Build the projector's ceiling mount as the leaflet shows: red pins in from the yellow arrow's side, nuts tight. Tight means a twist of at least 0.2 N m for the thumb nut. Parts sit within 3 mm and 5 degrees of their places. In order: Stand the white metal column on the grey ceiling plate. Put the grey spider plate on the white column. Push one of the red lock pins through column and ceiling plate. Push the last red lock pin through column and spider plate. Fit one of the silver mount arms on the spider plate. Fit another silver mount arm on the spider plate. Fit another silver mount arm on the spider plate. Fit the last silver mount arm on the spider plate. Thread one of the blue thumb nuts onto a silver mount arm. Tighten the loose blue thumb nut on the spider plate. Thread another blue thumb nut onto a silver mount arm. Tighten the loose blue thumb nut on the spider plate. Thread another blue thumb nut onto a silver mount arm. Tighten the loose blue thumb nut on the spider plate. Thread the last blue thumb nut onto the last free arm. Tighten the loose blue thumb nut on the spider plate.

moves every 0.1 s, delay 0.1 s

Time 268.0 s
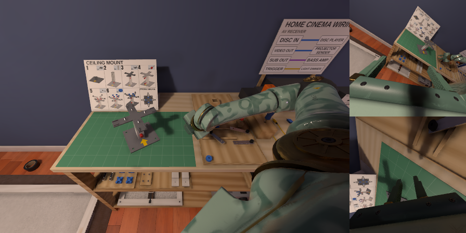C543 R522619356483585550534553422030e600550324 L395557216501549587594469516110e426582128 E460543

R530493510491542518500
R530494509493542518500
R530494510494542518500
R530494509495543518500
R530493509496543517500
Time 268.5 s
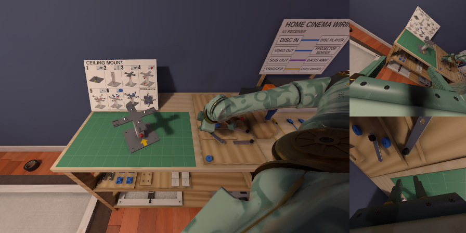C543 R536616361491586550459542419030e607543316 L395557216501549587594469516110e426582128 E460543

R531493509497543517500e512493486
R531493509497543517500
R531494509497543517500
R531494508496543516500
R532494508496543516500
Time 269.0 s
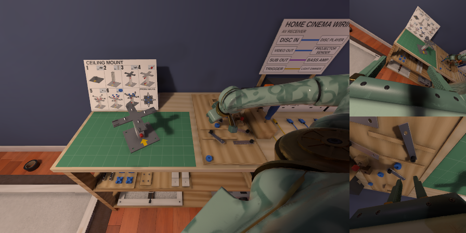C543 R553613366502588547405516475030e612538309 L395557216501549587594469516110e426582128 E460543

R532493508496544515500
R533493508495543514500
R534493508494543514500e505498491
R535493508492542513500
R535493508490542512500
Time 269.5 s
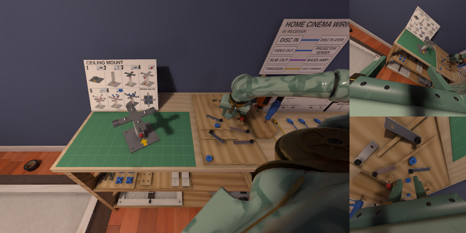C543 R570609370510594533415491552030e615536304 L395557216501549587594469516110e426582127 E460543

R536493508488540511500
R535494508487537510500
R530502506487531509500
R523511504488523507500
R513514503493512503500
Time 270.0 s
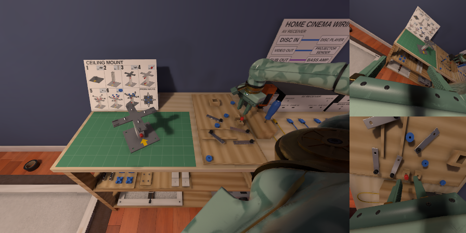C543 R589609373504600503471498596030e614536307 L395557216501549587594469516110e426582128 E460543

R505513501
R501507500500500500500
hold
R500500500
hold
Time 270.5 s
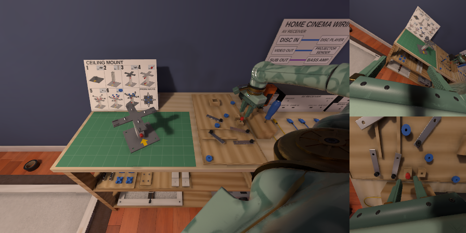C543 R590613374503600501474500596030e613537309 L395557216501549587594469516110e426582127 E460543

hold
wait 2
R501504500
R501509500
R501515500500501500500
R501519500
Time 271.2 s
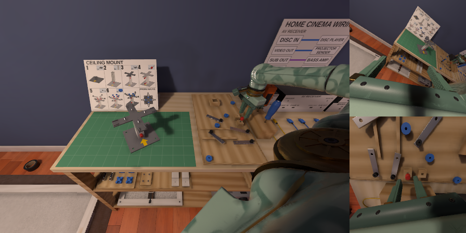C543 R591617374503600501474500597030e612537309 L395557216501549587594469516110e426582127 E460543

R500516500
R500511500
R500505500
hold
hold
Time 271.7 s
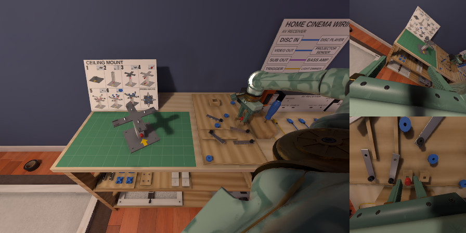C543 R591622374503600501474500597030e611538311 L395557216501549587594469516110e426582127 E460543

R500500500500500500470
hold
hold
hold
R500497500
R500492500
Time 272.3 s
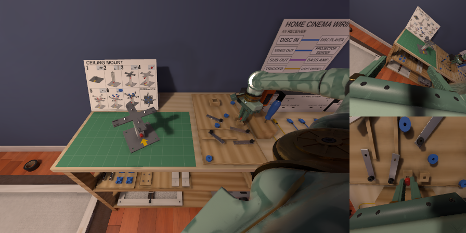C543 R591621374503600501474500597014e611538311 L395557216501549587594469516110e426582127 E460543

R500484499
R500476499e505499493
R501474500
R500480500
R500489500
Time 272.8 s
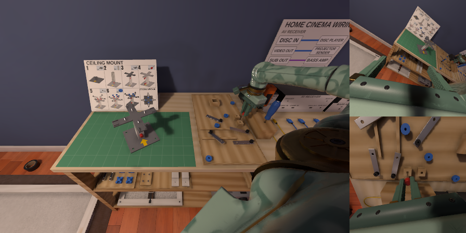C543 R590611374503600501475500597014e613537308 L395557216501549587594469516110e426582128 E460543

R500495500
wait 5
R500500500
hold
hold
R496500499502497498500
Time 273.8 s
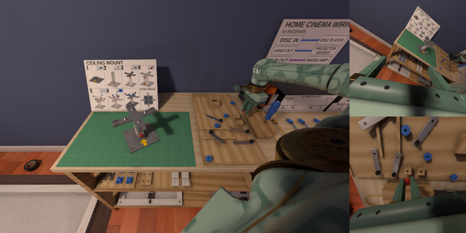C543 R590610374503600501475500597014e613537308 L395557216501549587594469516110e426582127 E460543

R490500498505493497500
R482500496508486496500
R476501495511479494500
R469501495513471491500
R463501494513465489500
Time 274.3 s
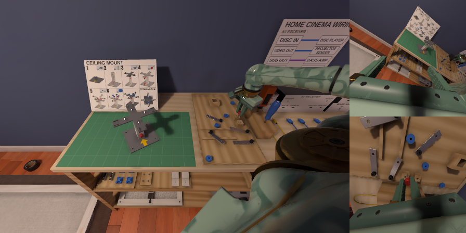C543 R578611372512597522440489579014e614536306 L395557216501549587594469516110e426582128 E460543

R461501494512461488500
R462501494510459487500
R462501494508458486500
R463501495506457485500
R463500495504457485500
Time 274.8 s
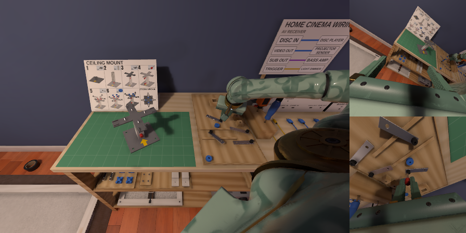C543 R558611369509589545401503513014e612538310 L395557216501549587594469516110e426582128 E460543

R464501494503457485500
R465501493503457484500
R466501493503457483500
R466501493503457483500
R466502493503457483500
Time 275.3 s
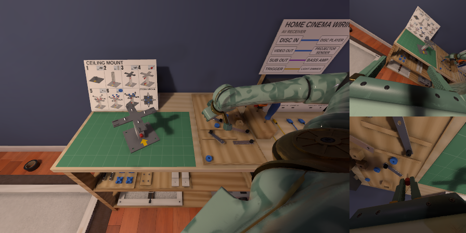C543 R539612366497586551427533440014e607542317 L395557216501549587594469516110e426582128 E460543

R467501493503457482500
R467501492504457481500
R468501492506457481500
R468501492507458482500
R468501492508458481500e483510514
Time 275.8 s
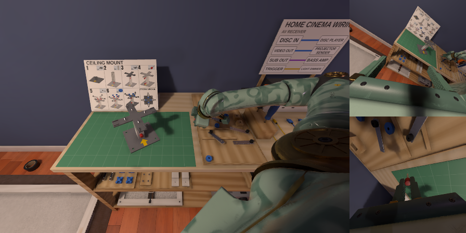C543 R523613363487584552495552415014e600549324 L395557216501549587594469516110e426582128 E460543

R467501492511459481500e481509515
R467500492513460481500
R468501491515461481500
R468500491518462481500
R467499491522464481500
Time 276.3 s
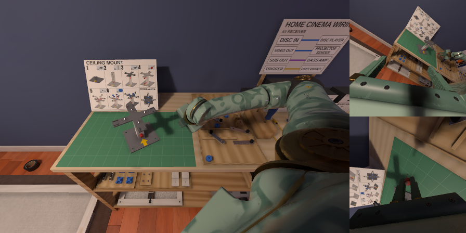C543 R504613358475576560573555460014e589555331 L395557216501549587594469516110e426582128 E460543

R466499491525467482500
R467499490527470484500
R469497487529473485500
R471496484531477487500
R473496480534481489500
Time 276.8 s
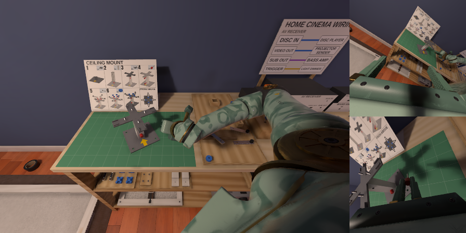C543 R489612352461553575591536521014e575565335 L395557216501549587594469516110e426582128 E460543

R474495478535484491500
R475494479536489494500e466529498
R474493481534493497500
R471493484526496499500
R470494490516498500500
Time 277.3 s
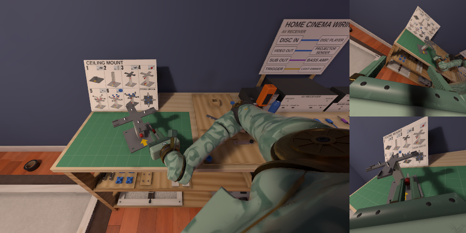C543 R473609342450507586587501550014e558581334 L395557216501549587594469516110e426582128 E460543

R476496495
R484498498
R492499499
hold
hold
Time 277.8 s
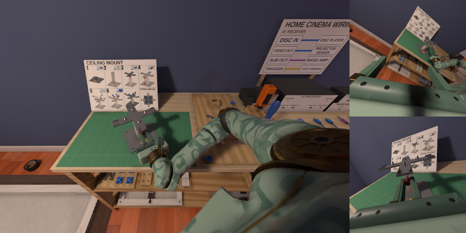C543 R467608341450504586586500550014e550584333 L395557216501549587594469516110e426582128 E460543

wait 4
R500499501501500500500
R499499502
R498499503
R498499504
R498499505
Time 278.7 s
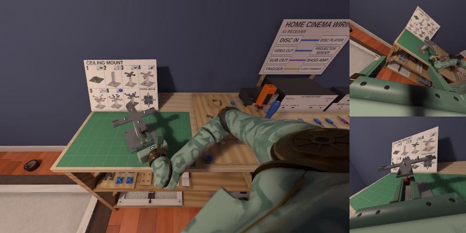C543 R466608342450503586586500550014e550583333 L395557216501549587594469516110e426582128 E460543

R498499505
R497499505
R497499505
R497499504
R497500504
